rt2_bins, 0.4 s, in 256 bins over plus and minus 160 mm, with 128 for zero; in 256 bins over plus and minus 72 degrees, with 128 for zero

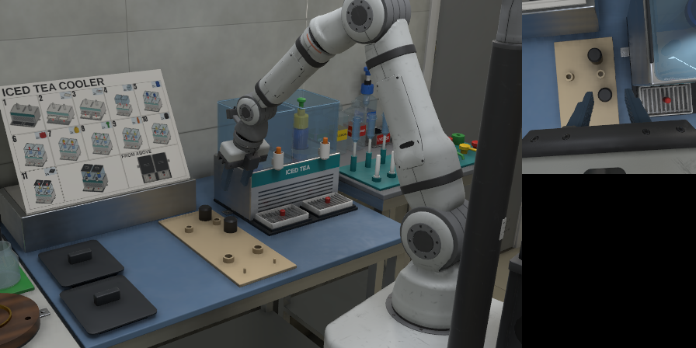R 617 -28 133, 38 -8 -92, -19 -98 0, 46. Camera -405 960 691, 64 -68 -35, -72 -69 2

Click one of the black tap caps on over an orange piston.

0 186 136 96 128 128 128 148
